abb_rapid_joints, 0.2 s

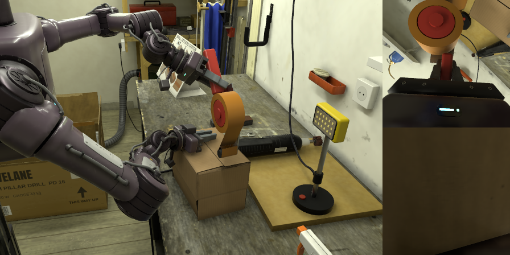R joints 45 11 -97 80 55 -42 43, 596 91 202, 96 23 -16, -23 97 2, 15. L joints 91 38 -82 116 -54 -42 172, 578 -5 417, 79 -36 -49, -1 79 -61, 22. Torso joints 928. Base. Camera 191 -799 765, 31 82 -48, 94 -34 1
T_ROB_R: MoveAbsJ [45.3,10.9,-96.9,80.3,55.0,-42.5,43.3], vmax, fine, tool0;
T_ROB_R: g_MoveTo 15.0;
T_ROB_L: MoveAbsJ [91.1,37.7,-81.9,116.3,-53.8,-41.7,172.3], vmax, fine, tool0;
T_ROB_L: g_MoveTo 21.9;
Set_torso [927.9];
Set_base [0.0,0.0,0.0];

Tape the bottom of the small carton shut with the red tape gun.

T_ROB_R: MoveAbsJ [45.0,10.9,-97.3,79.8,55.1,-42.2,44.1], vmax, fine, tool0;
T_ROB_L: MoveAbsJ [84.2,26.4,-75.9,109.6,-61.5,-49.0,170.3], vmax, fine, tool0;
T_ROB_L: g_MoveTo 0.0;
Set_torso [929.7];
